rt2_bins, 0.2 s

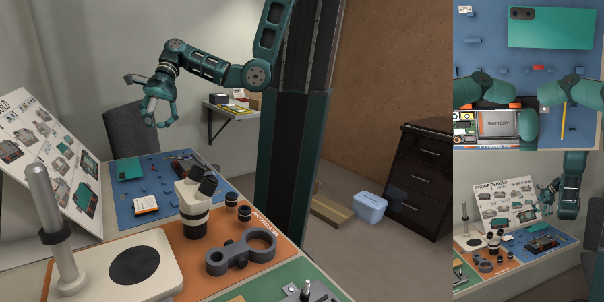R 287 -321 951, 25 -17 -95, -87 -48 -14, 21, tips 0 -22 136, 15 9 136, -15 9 137. Base. Camera 769 213 1160, -80 -46 -38, -50 86 2

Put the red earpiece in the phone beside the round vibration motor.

0 128 123 103 135 141 129 224 128 131 128 128 128 128 128 128 128 128 128 128
